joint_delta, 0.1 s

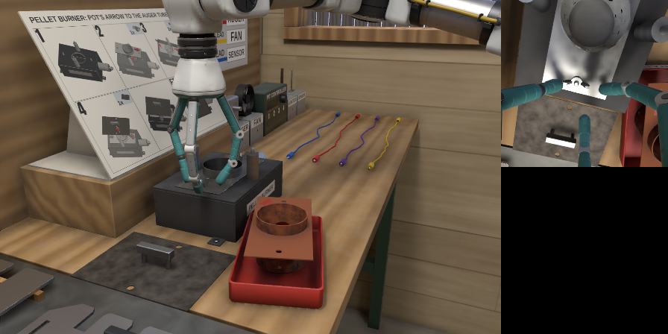R joints 110 15 -96 95 104 -87 -92, 588 56 957, 0 0 -100, -99 16 1, 49, tips 0 -38 201, 24 14 199, -24 14 199. Torso joints 278. Base. Camera 168 625 1236, 47 -81 -34, -87 -50 0

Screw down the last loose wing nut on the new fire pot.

R517490504491520493526503t500498500i502501500m498501500 T502 B500500500
